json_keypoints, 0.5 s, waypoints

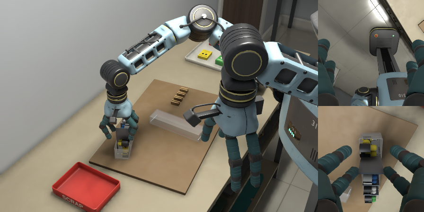R 547 -335 114, -2 1 -100, 91 -41 -2, 53, tips 19 -34 131, 19 34 131, -19 27 131, -19 -27 131. L 462 197 474, 0 0 -100, 0 -100 0, 112, tips 19 66 131, 19 -66 131, -19 -66 131, -19 66 131. Base. Camera 766 705 1040, -25 -75 -61, -95 32 0
{"right": {"points": [548.9, -335.9, 234.0, 513.4, -320.0, 114.8, 579.7, -349.6, 113.3], "thumb": [18.6, -34.4, 130.9], "index": [18.6, 34.4, 131.1], "middle": [-18.6, 27.0, 131.0], "ring": [-18.6, -27.4, 131.3]}, "left": {"points": [462.0, 197.3, 594.2, 462.0, 131.5, 474.2, 462.0, 263.2, 474.3], "thumb": [18.6, 66.1, 131.1], "index": [18.6, -66.1, 131.0], "middle": [-18.6, -66.1, 131.0], "ring": [-18.6, 66.1, 131.0]}, "base": [0.0, 0.0, 0.000]}

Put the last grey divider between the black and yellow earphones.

{"right": {"points": [546.6, -334.7, 229.1, 512.6, -319.4, 109.5, 578.6, -348.8, 108.8], "thumb": [18.6, -34.0, 130.9], "index": [18.6, 33.8, 131.1], "middle": [-18.6, 21.4, 130.4], "ring": [-18.6, -20.7, 130.1]}, "left": {"points": [462.4, 197.4, 594.0, 462.4, 131.6, 473.9, 462.4, 263.3, 474.0]}}
